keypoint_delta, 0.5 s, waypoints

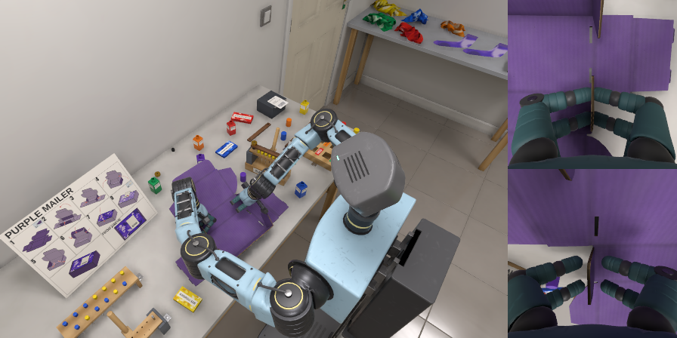R -23 1077 775, -34 87 35, -72 0 -70, 21, tips 18 -19 109, 19 18 108, -19 18 109, -19 -18 109. L -168 1073 619, 22 95 -22, -72 0 -70, 0, tips 19 6 107, 19 -6 107, -19 -7 108, -19 6 107. Base. Camera 1117, 2 75 66, 100 -2 0

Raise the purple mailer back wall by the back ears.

R503485497513504505495504488t500494501i500507501m500507501r500493501 L500500500500500500500500500t500488490i500517483m500518482r500483484
